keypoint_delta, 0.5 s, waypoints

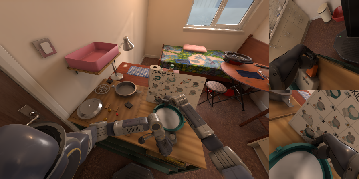R 257 622 449, 1 100 1, 7 -1 100, 1, tips 16 47 122, 29 62 127, 9 64 127, -10 43 56, -22 42 51. L 160 652 143, 5 99 16, -55 -11 83, 0, tips 15 -49 121, 24 -50 125, 6 -50 125, -10 -43 56, -22 -42 50. Base. Camera 676, 0 69 72, 100 0 0

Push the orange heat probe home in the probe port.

R500501502500501501499501492t505530480i490474490m496476489r500500500l500500500 L495500486499500501499501501t503482490i496513494m499512493r499501502l501501502 B500500500
